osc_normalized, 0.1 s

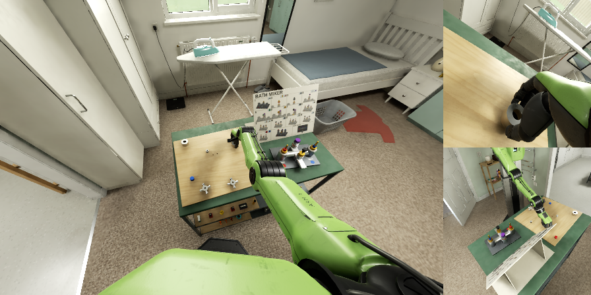R 697 -26 31, 0 0 -100, 96 27 0, 36, tips 15 20 124, 24 70 126, 6 71 125, -10 41 62. Base. Camera 124 6 734, 60 5 -80, 9 -100 0

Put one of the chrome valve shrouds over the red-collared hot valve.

[0.000, 0.000, 0.000, 0.000, 0.000, 0.000, 0.57, 0.000, 0.000, 0.000, 0.000, 0.000, 0.000, 0.000, 0.000, 0.000, 0.000, 0.000, -0.008, 0.000, 0.000, 0.000]
